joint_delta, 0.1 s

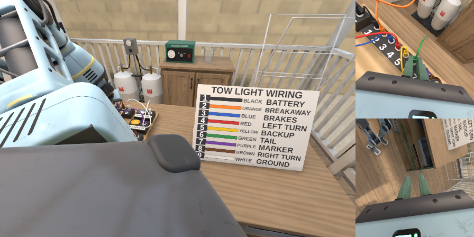R joints 75 75 -25 109 -63 94 74, 421 -347 1112, 10 58 -81, 57 63 52, 21. L joints 38 130 -87 109 25 -26 144, 108 810 948, 6 70 -71, 100 -7 1, 11. Torso joints 436. Base. Head 63 39. Camera 136 76 1359, 35 69 -63, 89 -45 0

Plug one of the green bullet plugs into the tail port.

L500500500500500500500489 E499500
